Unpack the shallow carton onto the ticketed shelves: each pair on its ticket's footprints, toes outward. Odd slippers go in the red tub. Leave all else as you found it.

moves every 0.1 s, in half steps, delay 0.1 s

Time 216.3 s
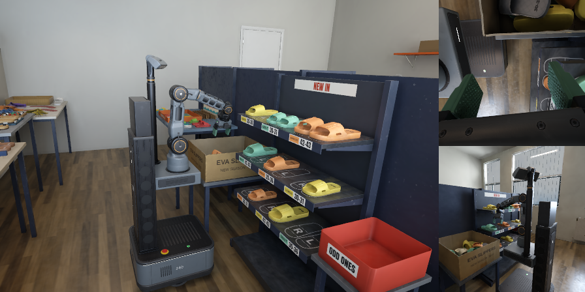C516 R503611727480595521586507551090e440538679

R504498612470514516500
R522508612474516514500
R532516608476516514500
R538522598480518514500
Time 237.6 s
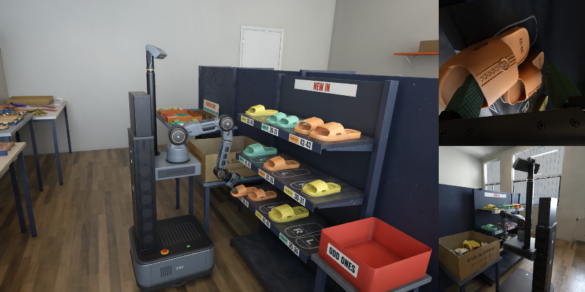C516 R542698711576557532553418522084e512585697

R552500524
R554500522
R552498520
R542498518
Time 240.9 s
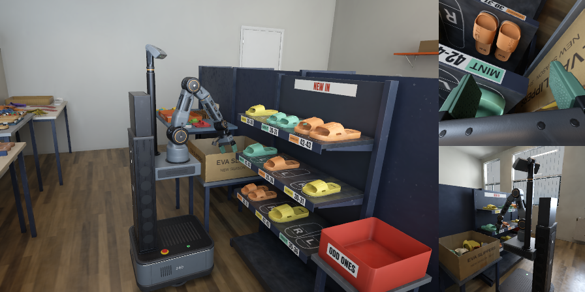C516 R519638715534594498422529555094e456526689

R478468608488430488500
R476478604484428488500
R474484598478426488500
R474492588472426488500
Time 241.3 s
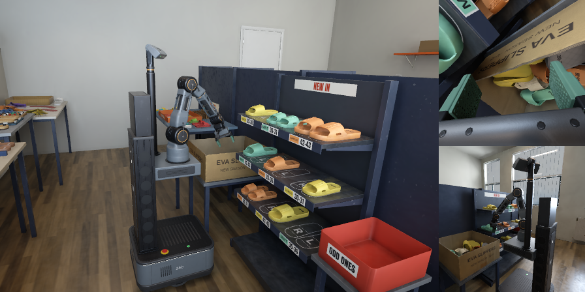C516 R515631737541591508409541505094e451526692

R474498574470426488500
R474500560466424486500
R476500550464424484500
R476502538464424482500
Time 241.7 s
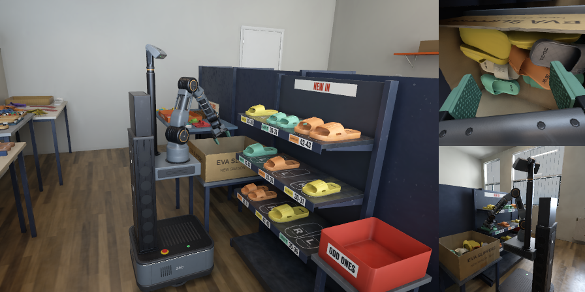C516 R509630754544589511427542446094e452527698

R476504528466426480500
R476512520468426478500
R474524514468428476500
R474546506474436480500
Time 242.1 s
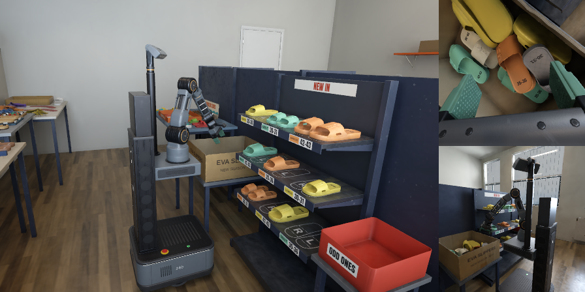C516 R504631761550585515476530408094e450528701

R472566498480448486500
R478586492488468492500
R484596490494484496500
R492596490
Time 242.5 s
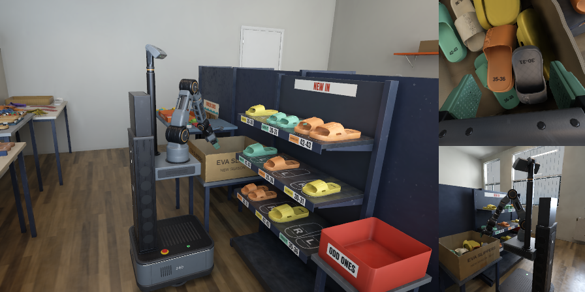C516 R499644760553582521515515402094e453531710

R498588492502498500500
R506572500
R512552504
R508528504
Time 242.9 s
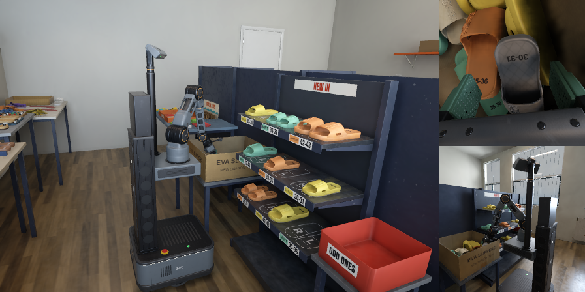C516 R498663759552582522518515403094e460542724

hold
R500500500
hold
R502502500500500502500
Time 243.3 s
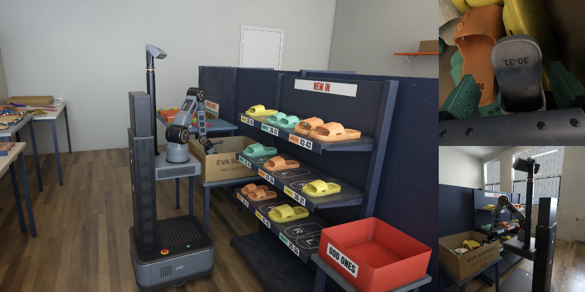C516 R499667759552582522518515403094e462545726

R512516500498500504500
R522530500496500504500
R526536502496500504500
R520532504
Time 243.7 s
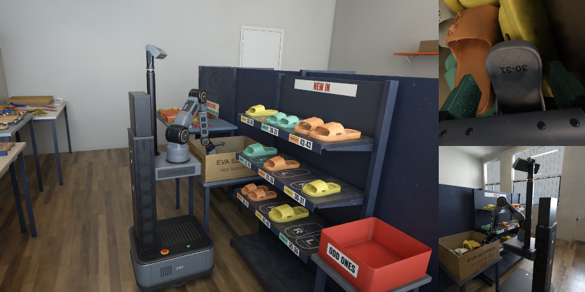C516 R502671759550584521518513402094e465547728

R516526506
R514520506
R508512502
hold
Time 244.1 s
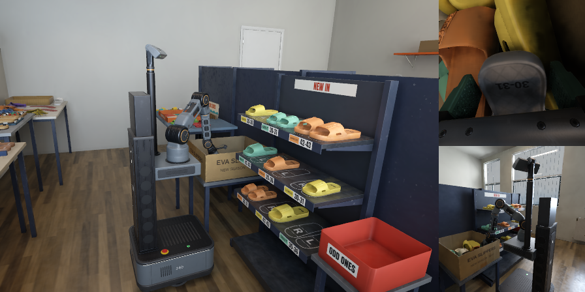C516 R506676761550584520518513402094e469552731

hold
R500500500500500500460
R500500500500500500460
R500500500500500500460
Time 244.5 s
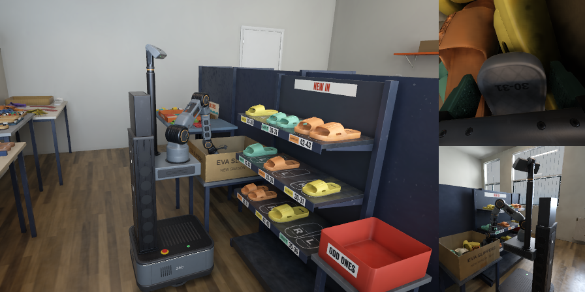C516 R506677760550584520517513402094e469553731

hold
hold
R500502500500498500460
R500502500500498500460
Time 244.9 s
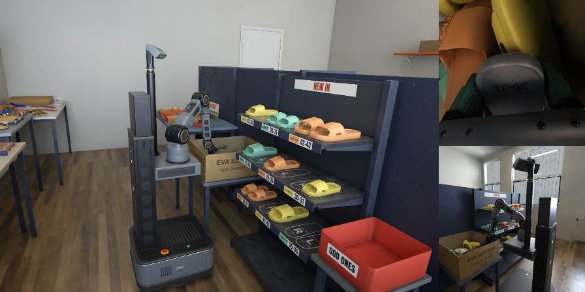C516 R506676761550584521517514403074e469553731

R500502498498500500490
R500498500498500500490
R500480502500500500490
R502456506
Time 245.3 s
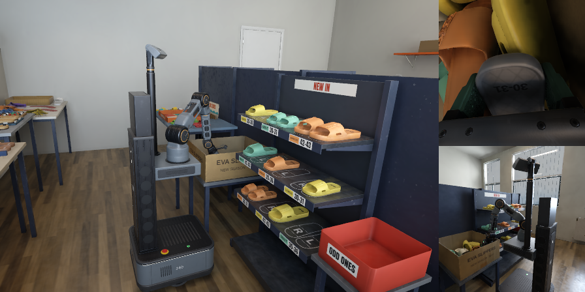C516 R506676761550584520518513402073e469553731

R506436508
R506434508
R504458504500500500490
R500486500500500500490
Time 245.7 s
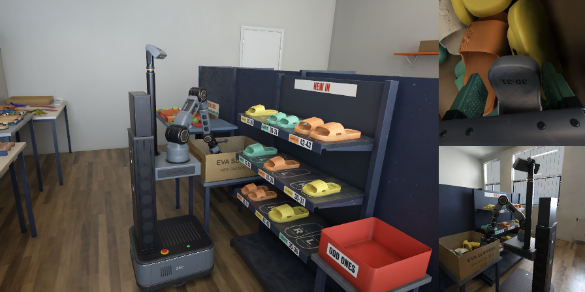C516 R507663762550584521518514403075e465544724

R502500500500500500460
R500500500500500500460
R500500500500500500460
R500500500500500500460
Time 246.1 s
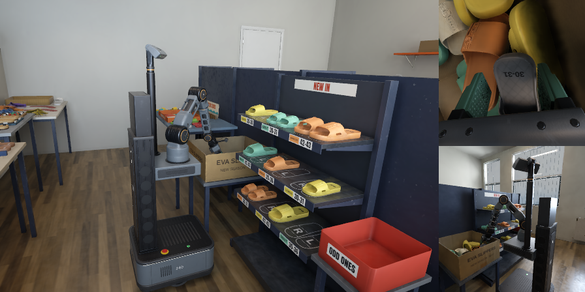C516 R507663762550584521518514403060e465543723

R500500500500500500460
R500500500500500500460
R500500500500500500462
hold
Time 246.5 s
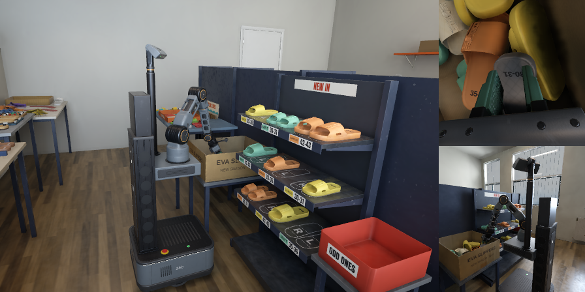C516 R507663762550584521518514403024e464543723

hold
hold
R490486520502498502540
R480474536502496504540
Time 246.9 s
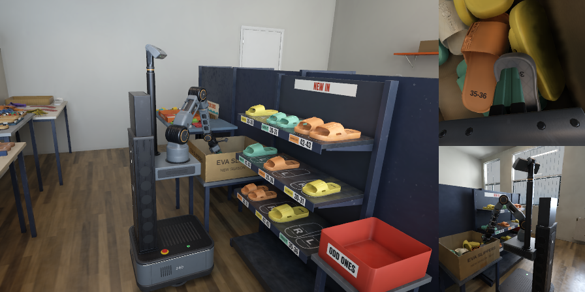C516 R506663762549584521518514403000e465543723

R482482532496500504540
R490500516488506502540
R492520498480510506540
R492530488478510510540
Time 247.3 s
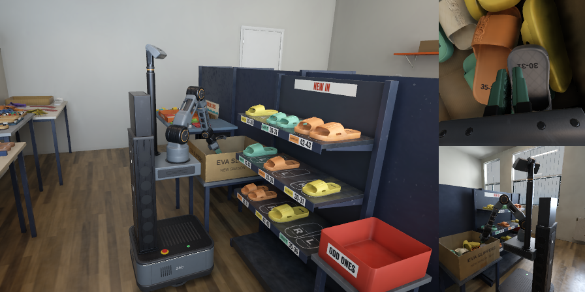C516 R503661768548586516516509402011e461542724

R492536482478510512540
R492532480482508510540
R496520486490504506540
R500506494498500502540
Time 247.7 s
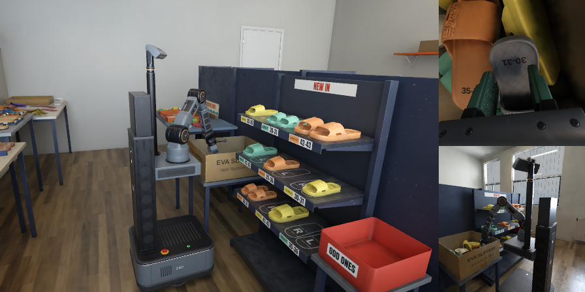C516 R502667764541591500509496401047e463547728

R500500500500500502540
R500500500500500500533
R500500500
R498500500500500500500
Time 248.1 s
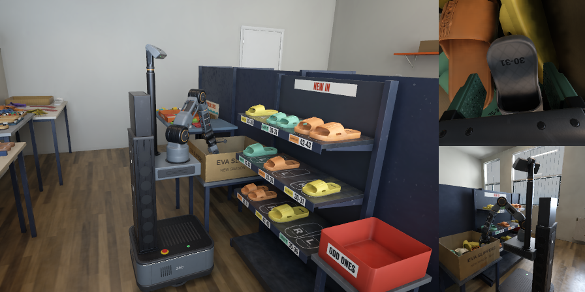C516 R502668764541591500510496401083e463547729

hold
hold
hold
R510518500498500502500
R520536500496500504500
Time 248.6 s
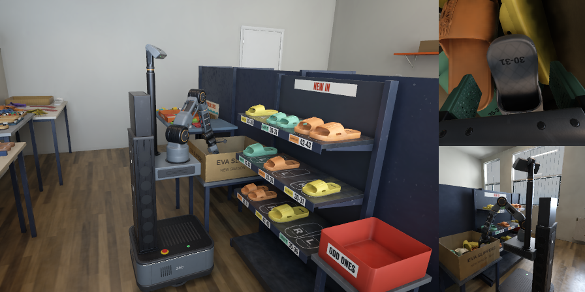C516 R501668764541591500510496401094e463547729

R522544498496500504500
R518538498
R514530500
R510524500
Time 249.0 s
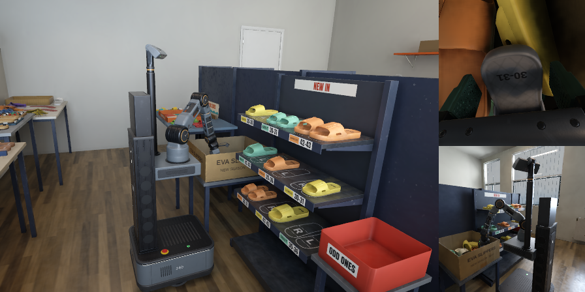C516 R505676764539592498510494401094e468554733

R506514500
R502508498498500500500
R502506498496500500460
R502506498498500500460
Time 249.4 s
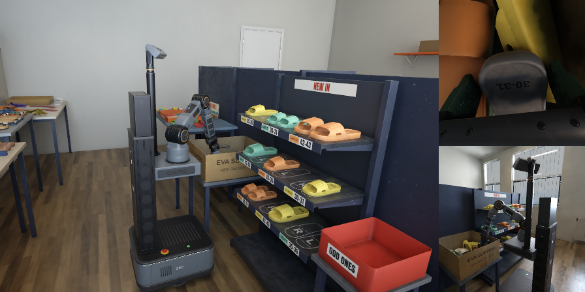C516 R507678764538592499510494401094e469556734

R502506498498500498460
R502506498498500498460
R500506500498500500460
R500504500500500500490
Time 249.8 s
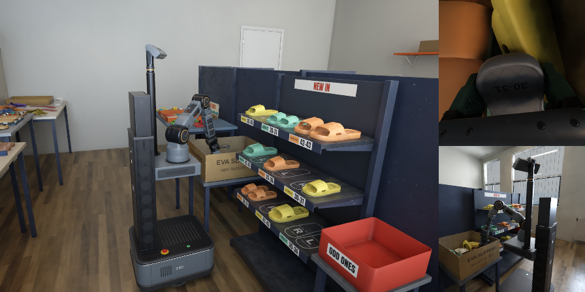C516 R507678764539592498510493401074e469556734

R500504500500500500490
R500504500500500500490
R500492502
R502470504
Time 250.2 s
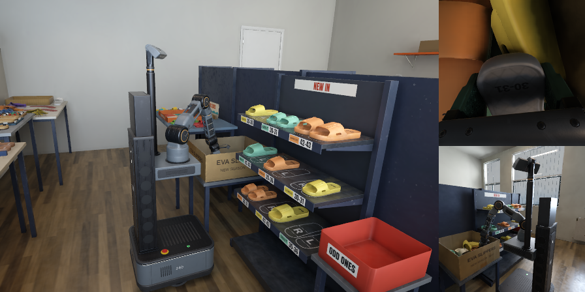C516 R507678764539592498510493401073e469556734

R504446506
R504432506
R502444506
R502472502
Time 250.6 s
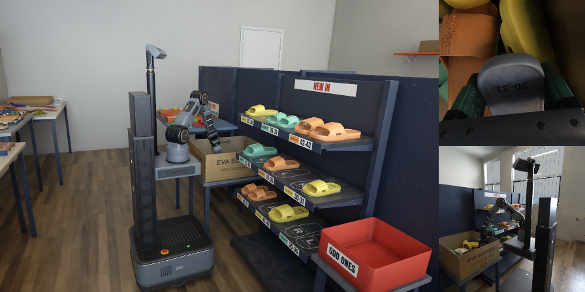C516 R508667766539592498510494401073e467550729

hold
hold
hold
R502474504
R504444508
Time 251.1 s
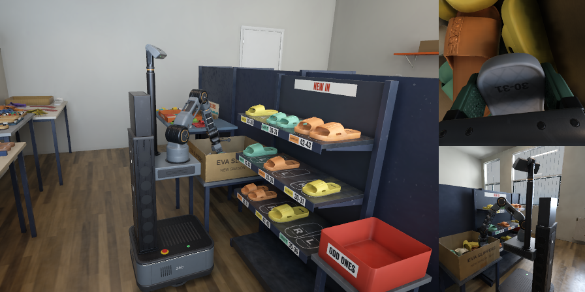C516 R508665766539592498510493401073e466548728

R508422512500502500500
R512414514500506498500
R512400514504510498500
R508388514506514498500
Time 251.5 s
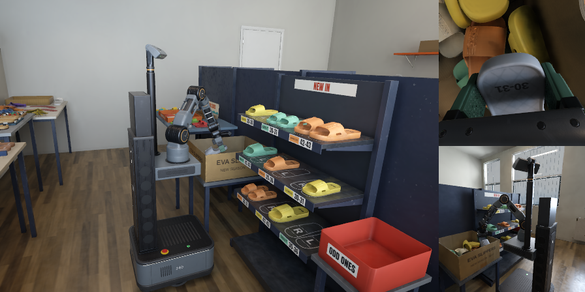C516 R510650768540592497508493401073e462541721

R506380514508520500500
R502376514512526502500
R496374510518534504500
R492376508522540506500
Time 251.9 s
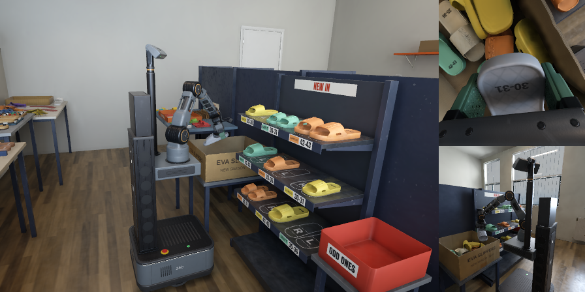C516 R511625771539592498494500400073e456533711

R490378506524544508500
R486380502524546508500
R482380498526548510500
R478382496528548510500
